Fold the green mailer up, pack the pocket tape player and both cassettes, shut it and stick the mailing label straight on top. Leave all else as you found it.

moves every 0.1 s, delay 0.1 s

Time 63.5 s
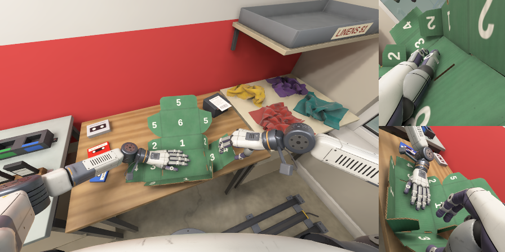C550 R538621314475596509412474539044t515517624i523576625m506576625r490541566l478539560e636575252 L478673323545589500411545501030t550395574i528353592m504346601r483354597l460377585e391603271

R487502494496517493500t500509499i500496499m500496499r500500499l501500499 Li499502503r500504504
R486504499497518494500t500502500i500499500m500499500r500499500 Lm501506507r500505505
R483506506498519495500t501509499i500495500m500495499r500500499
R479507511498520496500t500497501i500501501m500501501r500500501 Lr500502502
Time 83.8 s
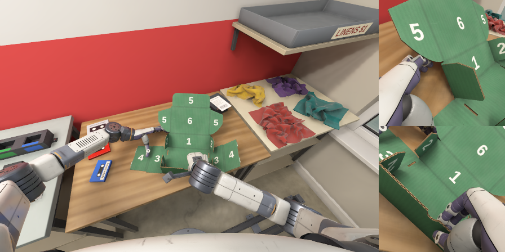C550 R504646308500600498488502599000t515540622i520553624m503550622r490542556l478542551e581628262 L465654345565566463446507416096t515536606i521370607m504370608r488369605l469375583e388595276

L501498475497497495500i500500501
L499498474497497495500
L500498476496496494500
L502497479495495492500
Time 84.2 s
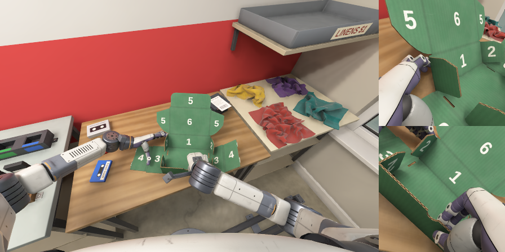C550 R504646308500600498488502599000t515540622i520553624m503550622r490542556l478542551e582628262 L467653335571560464450507413096t515536606i520369607m504370608r488369605l469375583e383595269

L503496483494495490500
L504496487494494489500i501502501e499513479
L505496490494492489500e502518477
L506497493494490489500e503519476
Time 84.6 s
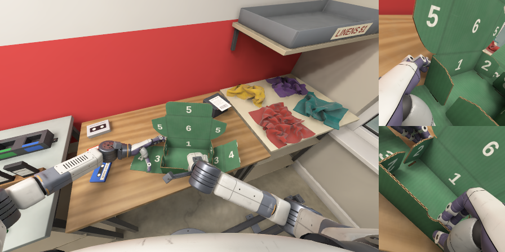C550 R504646307500600498488502599000t515540622i520553624m503550622r490542556l478542551e582628262 L468651328582547466459506409096t515536606i520369606m504370608r488369605l469375583e380598260

L507498495495489490500e505518476
L508499497496488491500i501503502e507518476
L509498498497488492500e509519474
L509498498496487492500i501503502e510520474
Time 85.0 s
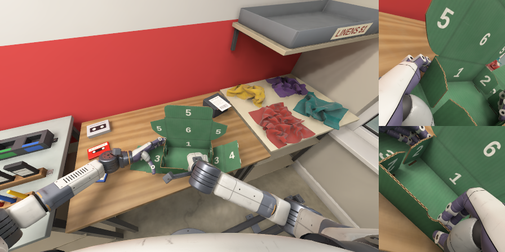C550 R504646307500600498488502599000t515540622i520553624m503550622r490542556l478542551e581628262 L472649326592533477475504403096t515536606i521369606m504370608r488369605l469375583e382606250

L509499497496487492500e512520473
L509499497496487492500e514520473
L507502498498491494500i501503502e513516479
L503505499499496497500e510510489
